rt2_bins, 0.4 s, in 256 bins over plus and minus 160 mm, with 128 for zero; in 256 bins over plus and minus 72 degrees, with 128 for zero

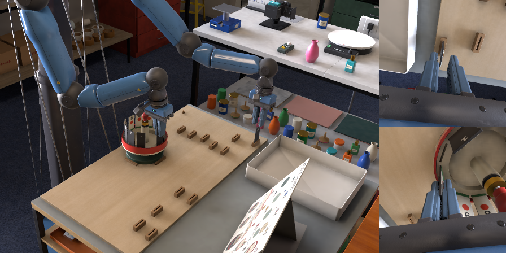R 436 2 144, 0 10 -99, -100 0 0, 6. L 659 339 122, 4 -10 -99, -100 0 -4, 18. Base. Camera 1314 -1081 1066, -48 69 -54, 80 60 6

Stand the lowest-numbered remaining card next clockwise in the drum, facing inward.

0 128 128 121 128 128 128 254 128 128 128 128 128 128 205 128 128 128
